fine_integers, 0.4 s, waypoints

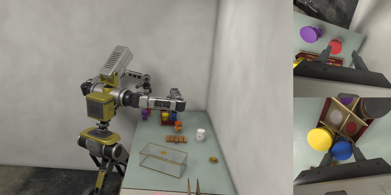R 449 -330 75, 0 0 -100, 96 -26 0, 55. L 500 -41 133, 0 0 -100, 86 51 0, 65. Base. Camera -1293 -1074 938, 81 47 -35, 50 -86 2
44941,-33007,7547,24940,19039,33,5540,49969,-4108,13250,-15606,-27263,48,6537,0,0,0

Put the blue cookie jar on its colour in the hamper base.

44953,-33005,7446,24890,19006,-66,7040,49977,-4102,13237,-15604,-27263,47,6537,-2,-3,-2
